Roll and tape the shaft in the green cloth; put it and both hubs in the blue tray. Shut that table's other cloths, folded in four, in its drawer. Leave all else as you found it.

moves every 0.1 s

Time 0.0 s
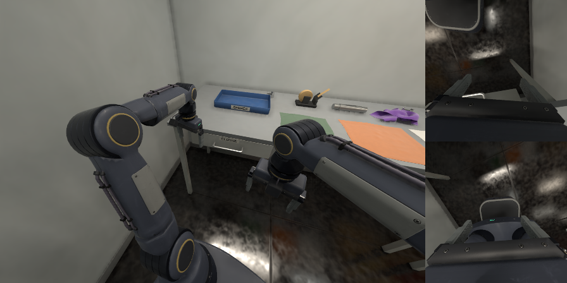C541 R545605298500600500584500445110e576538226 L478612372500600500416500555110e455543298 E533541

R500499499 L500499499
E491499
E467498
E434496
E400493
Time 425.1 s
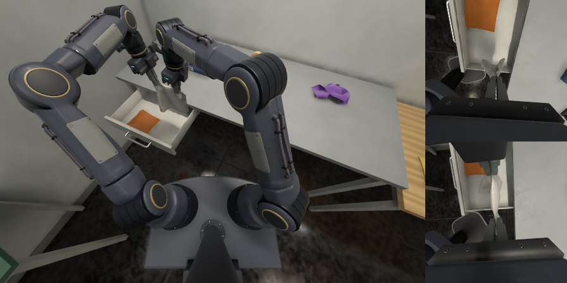C564 R464615364484599507542500591004e523549299 L440615375516598493542500591002e415557302 E500563

hold
hold
hold
hold
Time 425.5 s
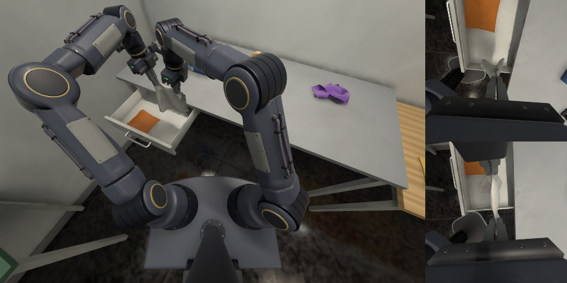C564 R464615364484599507542500591004e523549299 L440615375516598493542500591002e415557302 E500563

hold
hold
hold
hold
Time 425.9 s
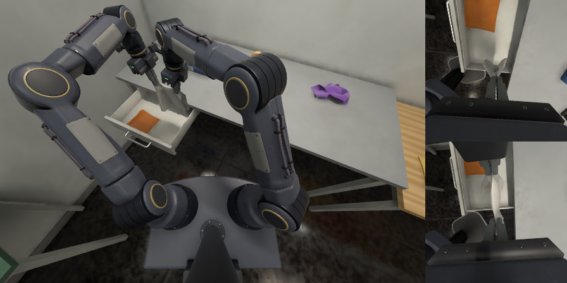C564 R464615364484599507542500591004e523549299 L440615375516598493542500591002e415557302 E500563

hold
hold
hold
hold
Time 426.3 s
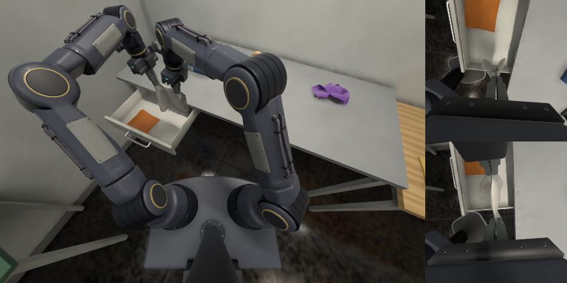C564 R464615364484599507542500591004e523549299 L440615375516598493542500591002e415557302 E500563

hold
hold
hold
hold
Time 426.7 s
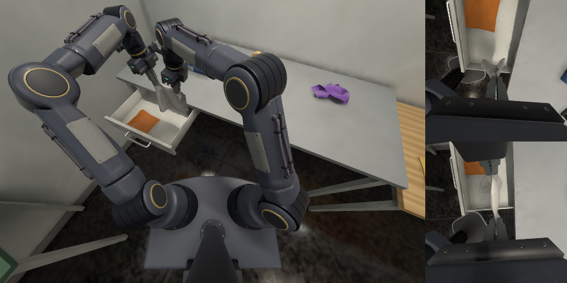C564 R464615364484599507542500591004e523549299 L440615375516598493542500591002e415557302 E500563

hold
hold
hold
hold
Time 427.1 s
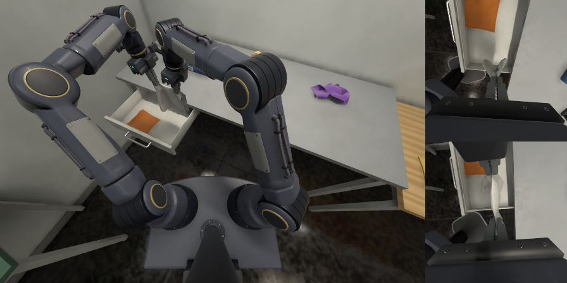C564 R464615364484599507542500591004e523549299 L440615375516598493542500591002e415557302 E500563

hold
hold
R499503502501500500500 L499503502501500500500
R497507505502500499500 L497507505502500499500
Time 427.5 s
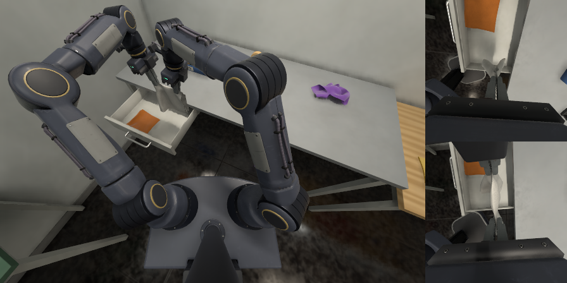C564 R464615364484599507542500591004e523549299 L440615376516599493542500591002e415557303 E500563

R494515511504500498500 L493514511504500498500
R491521516505499498500 L491520516505500498500
R489525520506499498500 L489525520506500498500
R490526521507500497500 L490527520507500497500
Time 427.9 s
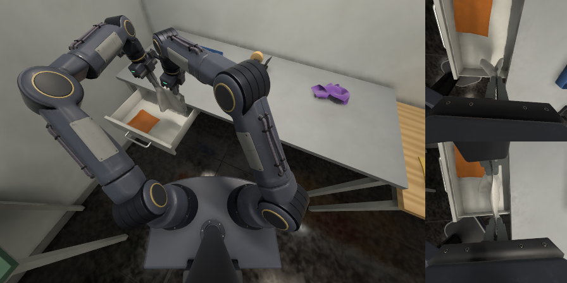C564 R460623371487598513541493591004e518555303 L436623382519598499542493591002e413561305 E500563

R494527518507500497500 L493527517507500497500
R498527514507500498500 L497527514507500497500
R502527511507500498500 L501527511507500498500
R503528509507500497500 L503527509506500498500
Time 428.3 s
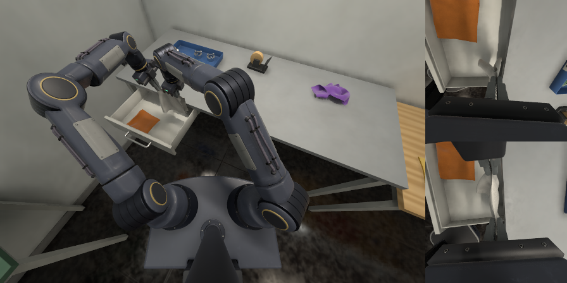C564 R458635377491597522541483590004e513561305 L434635389523597508541483589002e409567307 E500563

R503526508506500497500 L503525508506499498500
R503524507505500498500 L503524507505499498500
R504522506504500499500 L504523506504500498500
R504522504503500499500 L504522505504500498500
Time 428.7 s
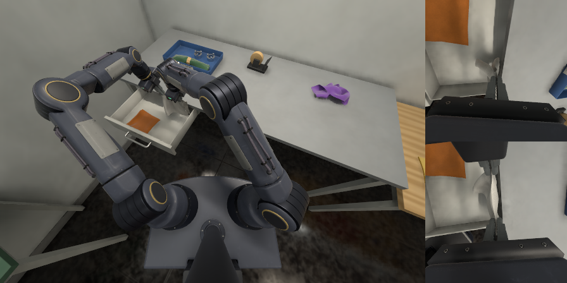C564 R459646381494595529540475588004e510565306 L435646392526596514540476588002e407571308 E500563

R502519501503500499500 L502519502
R500518497 L500517497502500500500
R498514492 L497514492
R496512487 L495512487
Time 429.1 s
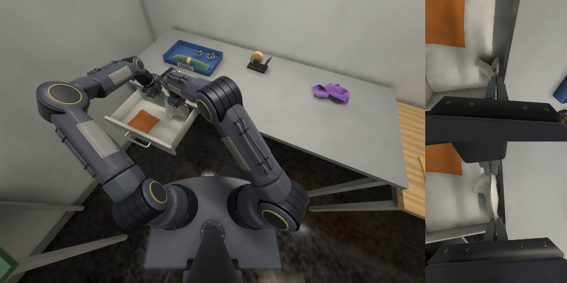C564 R459654380495595532540473587004e507567305 L435654392527595517540473587002e405573308 E500563

R492509480 L492508480500500500500
R490507474499500500500 L489507474499500500500
R488504471 L488505471
R488504471498500501500 L488504471498500501500
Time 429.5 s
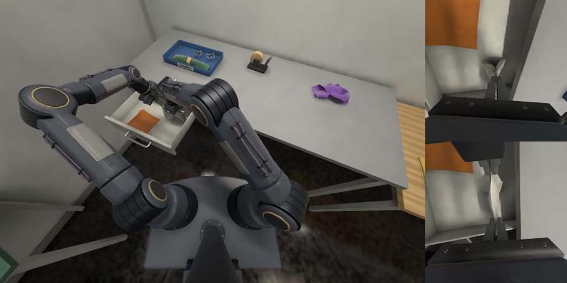C564 R455658371495595531540474588004e504565301 L430658382527595517540473588002e400571302 E500563

R488504471498500501500 L488504471498500501500
R490504474498500501500 L489504474497500501500
R492503478498500501500 L491503479498500501500e492498489
R494502486 L494501486499500501500
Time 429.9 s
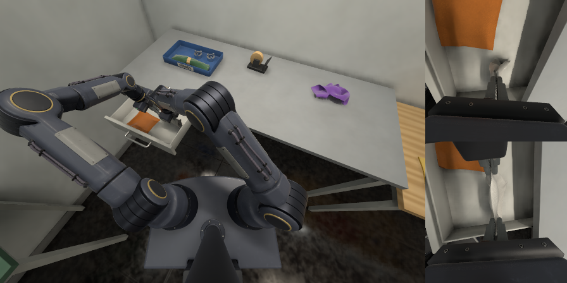C564 R450660361494596528541477588004e502563297 L426660372525596514540477588002e397567295 E500563

R498501493 L498500493
R500500497
L501499499
hold
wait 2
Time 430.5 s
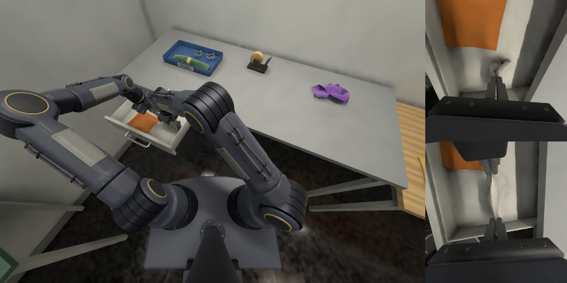C564 R450660359494596528541477588004e502563296 L425660370525596513541477589002e396567294 E500563

hold
R500499499 L500499499
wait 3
R500499496 L499499496
R497499492 L497499492
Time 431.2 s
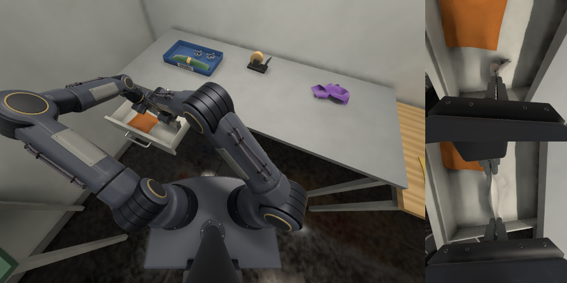C564 R449660359494596528541477588004e501563296 L424660370525596513541477589002e396567294 E500563

R494499486499500501500 L494499486499500500500
R492500481 L491499482
R491501480 L490501480499500501500
R491503479499499500500 L490503479499500501500
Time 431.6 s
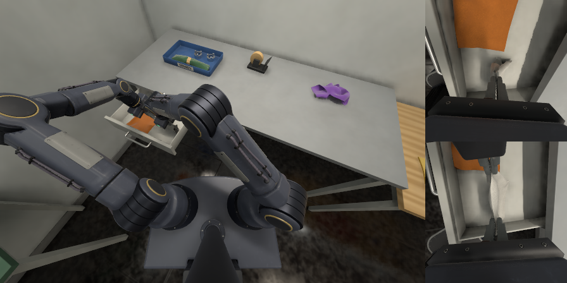C564 R446660352493596527541478589004e500562292 L421660363525596512541478589002e395565289 E500563

R492505481498500500500 L491505480499500501500
R493507483 L493507483499500501500
R495506487499500501500 L495506487499500501500
R497504490 L496504491499500500500
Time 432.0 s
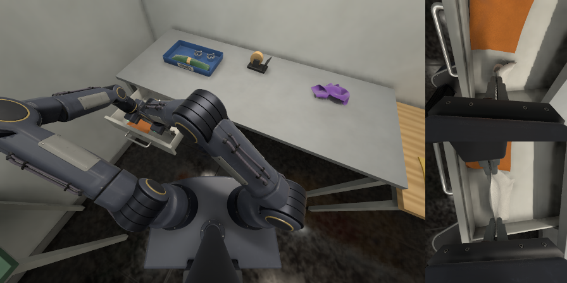C564 R442663345493597525541480589004e498562290 L418663356523597510541480589002e394563286 E500563

hold
L500500498
R501499499
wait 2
R500502498 L500502498
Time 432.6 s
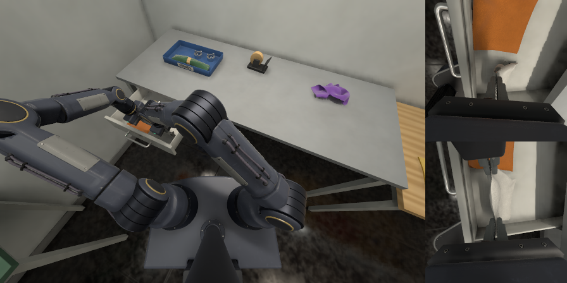C564 R442664344492597524541481589004e497562290 L417664355524597510541481589002e393563285 E500563

R499506496 L499506496500500501500
R498511493499500500500 L498511493499500501500
R498515491e492509499 L498515492
R498518492499500501500e492510500 L498517493499500501500
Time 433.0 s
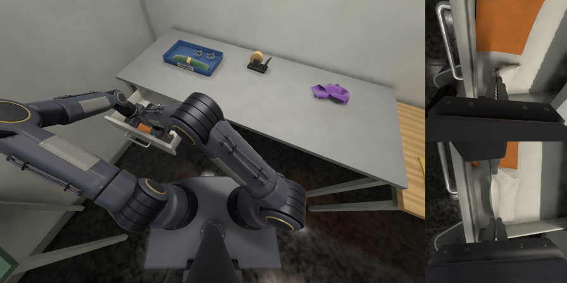C564 R441668342492597523541482589004e495564289 L416668353523597509541482589002e392565286 E500563

R498519494499500501500e493511502 L498519494499500501500
R500518496498500501500e495511505 L499518495499500501500
R500517498 L500517497499500501500
R501515499 L501515499
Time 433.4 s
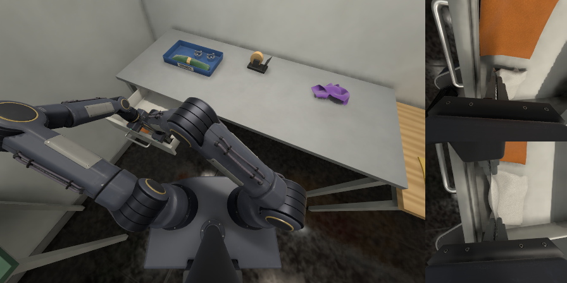C564 R440676341491597521541484590004e493569291 L415676352522597507541484590002e391569288 E500563

R501512500 L501512500
R502509500 L501509501
R502507500 L501506501
R502504500 L501503500
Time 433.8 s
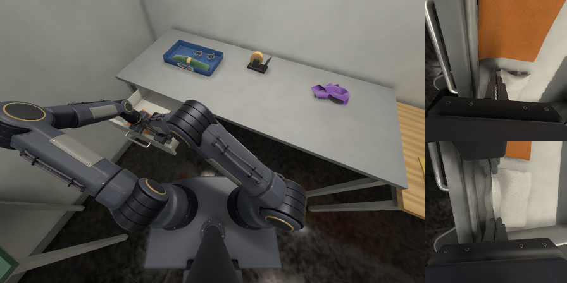C564 R440681341491597521541484590004e492572292 L416681352522597507541484590002e391572290 E500563

L501501500
hold
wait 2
R501499499500500500520 L500499499500500500522
hold
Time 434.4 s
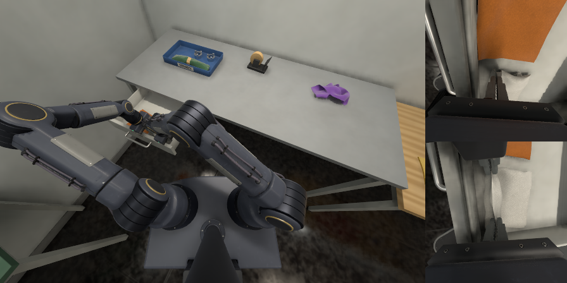C564 R440681341491597521541484590004e492572292 L416681352522597507542484590002e391572291 E500563

hold
hold
hold
hold
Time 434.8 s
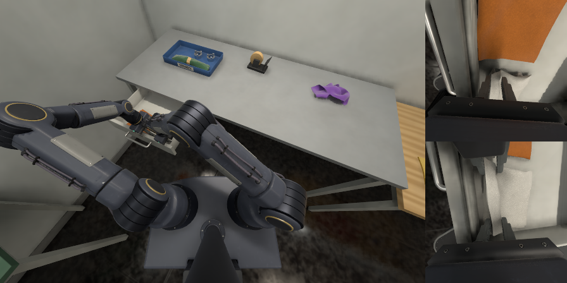C564 R440681341491597521541484590024e492572292 L415681352522597507541484590024e391572291 E500563

hold
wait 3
R500495500 L501495499
R501491500 L501491500
R501485500499500501500 L502485500499500500500
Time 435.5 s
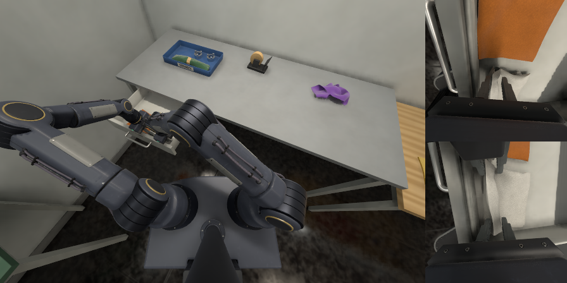C564 R440679341491597521541484590024e492571292 L416679352522597507541485590024e391571290 E500563

R502481501 L502481501498500501500
R503478503498500501500 L503478503498500501500
R504477505498500501500 L504477506498500501500
R505476508497500501500 L505475508498500501500
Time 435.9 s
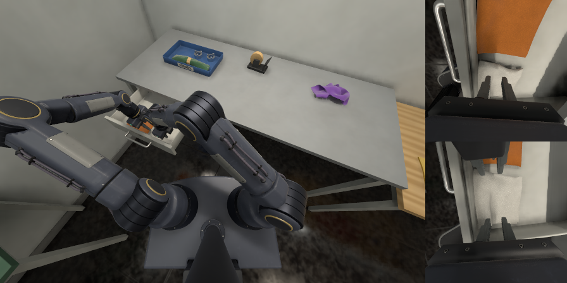C564 R441670343489598518541488590024e496566293 L417670355521598504542488590024e393567290 E500563

R505477508497500501500 L505477508497500502500
R504482507498500501500 L504483506
R503488504499500501500 L503488504498500501500
L502494501
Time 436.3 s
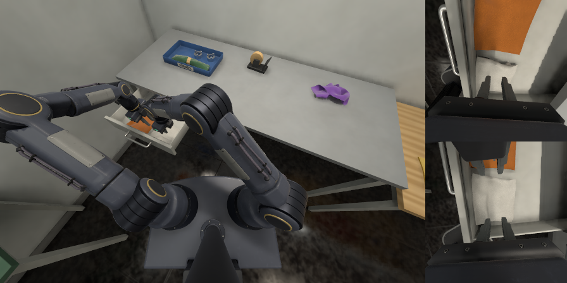C564 R442664346488598515542491590024e501563295 L418664357519598500542492590024e396564291 E500563

L501497500
hold
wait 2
R502495500499500500512 L501498500500500500512
R504489501 L501495500
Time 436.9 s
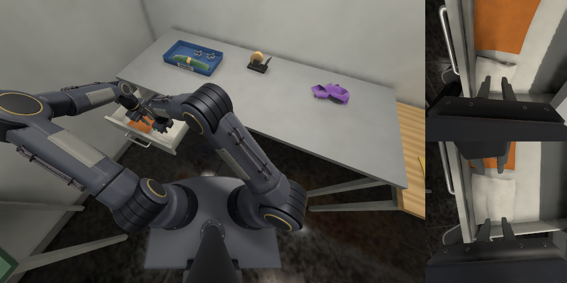C564 R443664346488598515542491590024e501563296 L418664357519598500542492590024e396564291 E500563

R508480502499500500500 L502491501
R512473503498500499500 L503487502500500501500
R515467504498500499500 L504483503
R519466505498500499500 L505479505500500502500
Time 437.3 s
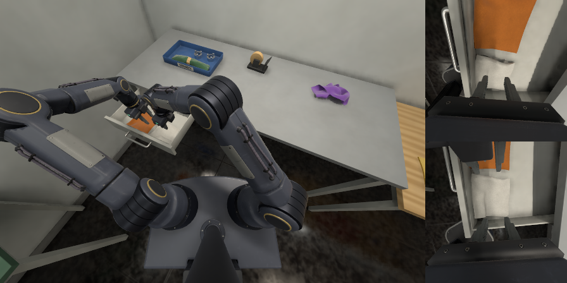C564 R447653348489599513542493591036e506558296 L418659358518598500542492590036e398562291 E500563

R527469505498500499500 L505476505
R536474505 L506475506499500502500
R544482505500500499500 L509476505499500502500
R550488505500500498500 L513476505500499502500
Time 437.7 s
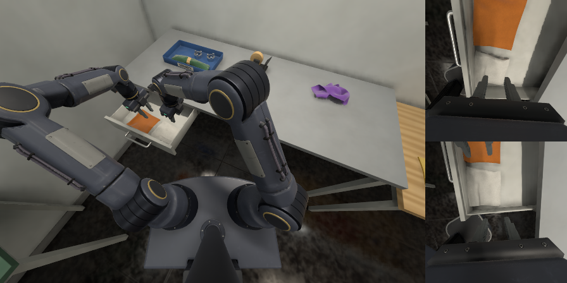C564 R460643350490599511542494591036e517549295 L421649361516599499542494591036e401559291 E500563

R553492505500500498500 L517478504501496502500
R554492504500500498500 L520481504501493502500
R553492504501500498500 L524485503502492502500
R552492504e527487493 L527488502502492502500
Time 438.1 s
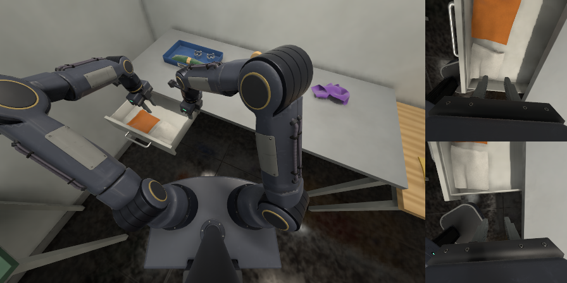C564 R482639352492599512541492591036e531542294 L428642363513599502535494594036e406554290 E500563

R554492505500500498500 L528489502502491503500
R553492505500500498500 L528490502502491502500
R554492505501501498500 L528490502503492502500
R552492504501501498500 L527490501503492502500
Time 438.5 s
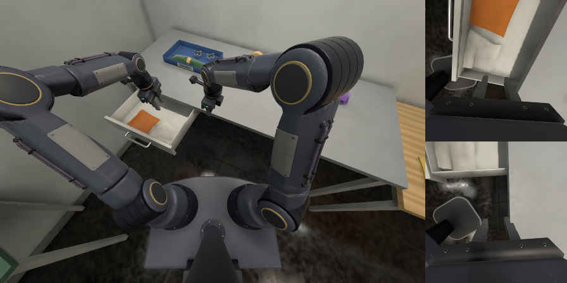C564 R504636355495599512541491591036e543537291 L440638364509599506523492597036e411550291 E500563

R553492504 L528489501502492502500
R554492504500500498500 L529490501502492502500
R552493504 L528491502502492503500
R553492505501500498500 L527490502502491503500e512498507
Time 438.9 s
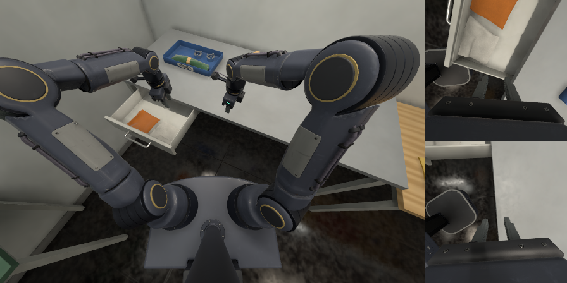C564 R526633357497599513541490590036e555535288 L451634365504599510512489599036e417547293 E500563

R551492504501500498500 L525490501502492502500
R550492504 L522492501502493501500
R544493503500500498500 L518494500502495501500
R536495503 L514495500501496501500
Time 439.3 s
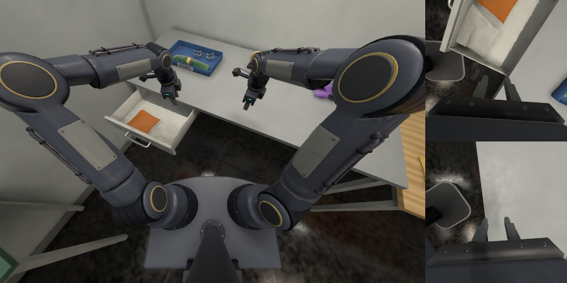C564 R546630359499599514541488590036e564534285 L460630366501599513502487599036e421547295 E500563

R524496502 L509496500
R514497501 L506497500500498500500
R506498500
R502499499
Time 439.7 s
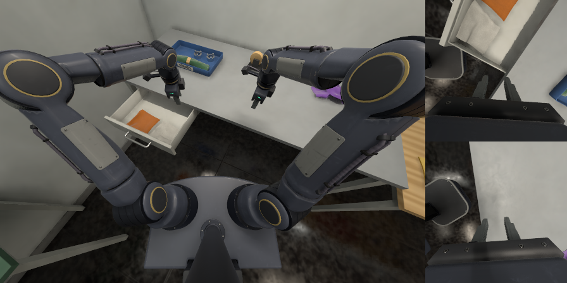C564 R553629360499599514541488590036e566534284 L463629366500599513499487599036e423546296 E500563

hold
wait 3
R499500499
hold
hold
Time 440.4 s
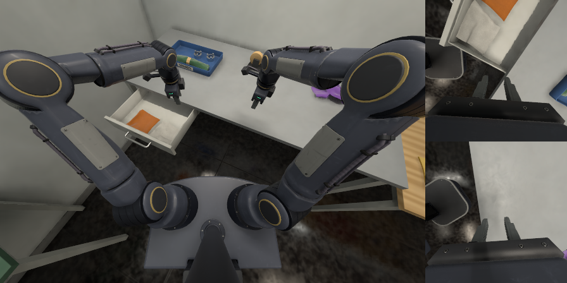C564 R553629360500599514541488590036e566534284 L463629366500599513499487599036e423546296 E500563

hold
R500499499 B501498499
B504492494
B508482487
B512472479
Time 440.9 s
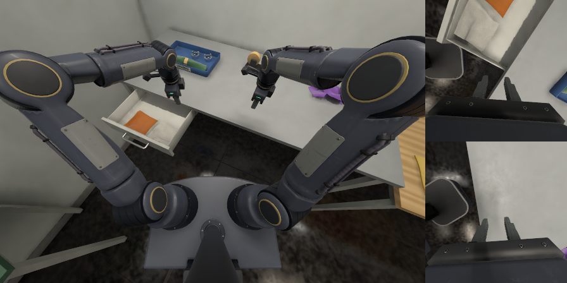C563 R553629360500599514541487590036e567534284 L463630367500599514499486599036e424546296 E500563

B515463473
B519455466
B521448462
B523443458
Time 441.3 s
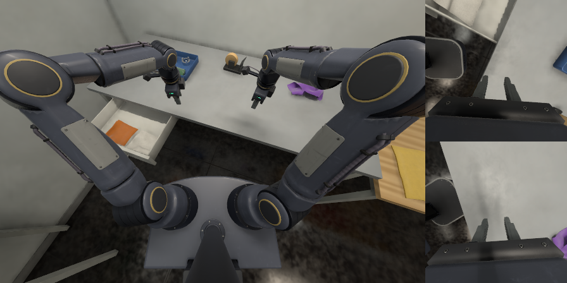C564 R553629360500599514541488590036e567534284 L463630366500599513499487599036e423546296 E500563

B525438454
B526436452
B526435452
B525436453
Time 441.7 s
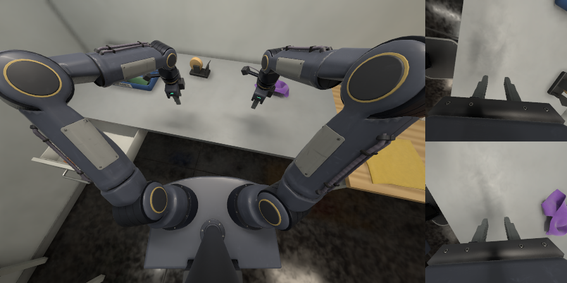C564 R553629360500599514541488590036e566534283 L463630366500599513499487599036e423546295 E500563

B525438454
B524441456
B521447460
L498499498501500500500 B519452464
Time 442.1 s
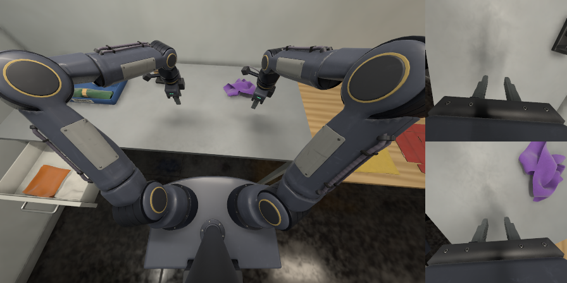C564 R553629360500599514541488590036e566534283 L463630366500599513499487599036e423546295 E500563

B517460470
B514469477
B510478483
B505488491
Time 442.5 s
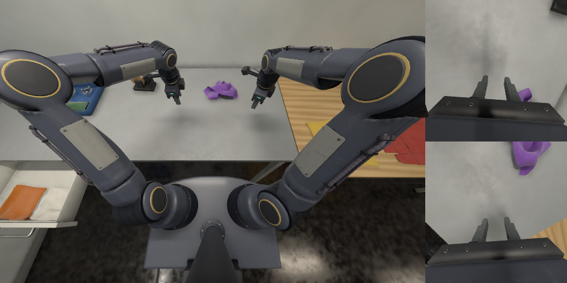C564 R552630360499599514541488590036e566534283 L462629366499599514499486599036e422546295 E500563

hold
hold
hold
hold
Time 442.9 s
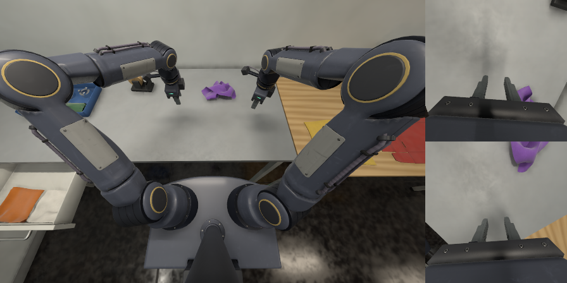C564 R553629360500599514541488590036e567534284 L463629366500599514499486599036e423546295 E500563

hold
hold
hold
R499500500501501501500 L501500501
R498501502501503502500 L503501503
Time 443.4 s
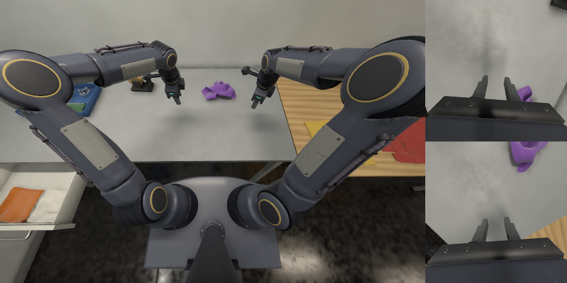C564 R553629360499599514542487590036e566534284 L463629367500599514499486599036e423546296 E500563

R496503506502506503500 L505502508501501500500
R494505509504508504500 L507504512501502500500
R492507512505511506500 L510506517501502500500
R491508514506513508500 L512506520501502500500
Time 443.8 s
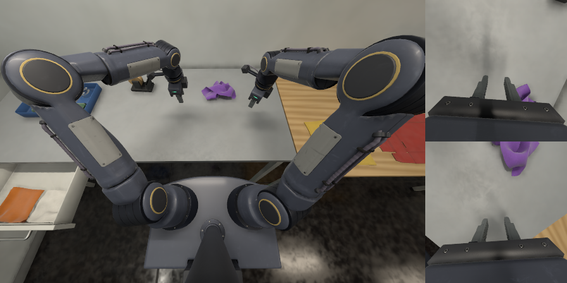C564 R550632364495598519552486584036e566535286 L466631372500599515501485599036e425549300 E500563

R491509516506514508500 L515507524502503500500
R490509516506514508500 L516508525502504500500
R490509516507515509500 L516509527502504500500
R490508516507515509500 L516508527502503500500
